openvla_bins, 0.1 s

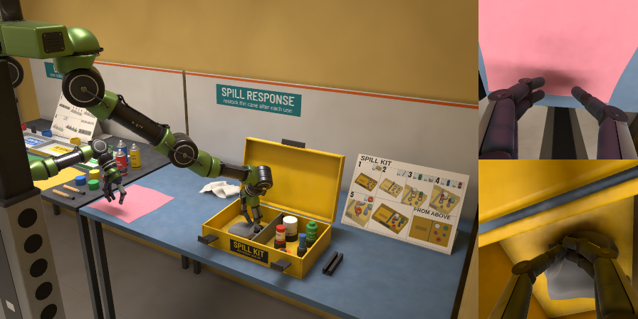R 45 258 1739, 2 92 39, 70 26 -67, 0, tips 0 2 142, 12 15 145, -12 17 145. L -545 176 1868, 1 93 38, 84 20 -50, 40, tips 0 29 145, 12 -28 146, -12 -28 147. Base. Camera 1736, -1 -93 -38

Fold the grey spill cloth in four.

128 126 127 128 130 128 0 128 128 128 128 128 128 128 128 128 128 128 128 128 128 128 81 128 128 128 128 128 128 128 128 128 128 128 128
